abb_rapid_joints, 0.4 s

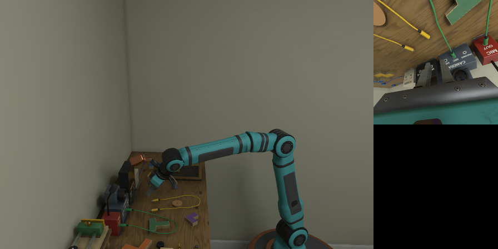R joints -16 11 86 -22 59 46, 851 157 997, 48 -19 -86, 38 93 1, 23. Camera 694 1312 1731, -1 -95 -32, -100 1 2
MoveAbsJ [-16.3,11.0,86.1,-21.7,58.9,46.0], vmax, fine, tool0;
g_MoveTo 23.3;

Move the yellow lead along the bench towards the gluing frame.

MoveAbsJ [-14.9,6.6,88.5,-17.8,74.9,63.0], vmax, fine, tool0;
